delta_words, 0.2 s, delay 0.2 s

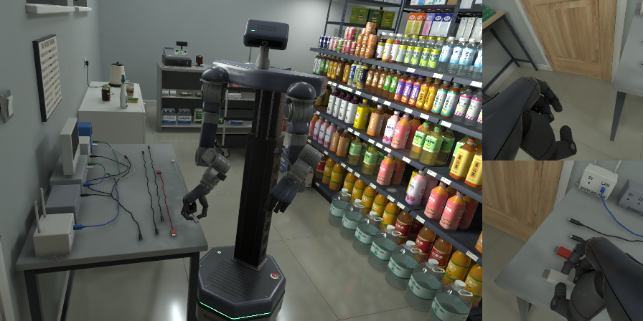R -103 710 1126, 13 93 -34, -93 0 -36, 4, tips 18 33 106, 19 60 108, 7 44 64, -10 41 57, -21 41 52. L 155 598 1064, -31 94 15, 46 1 89, 12, tips 18 -28 107, 17 -67 108, 6 -43 74, -10 -40 66, -21 -39 60. Base. Camera 752, 4 37 93, 99 -10 0

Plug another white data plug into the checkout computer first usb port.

R right 0 close 4t500508496i501491495m500501499r499501499l500500500 L right 0 tipaway 0 close 1i500500500m500500500r500500500l500500500 B500500500
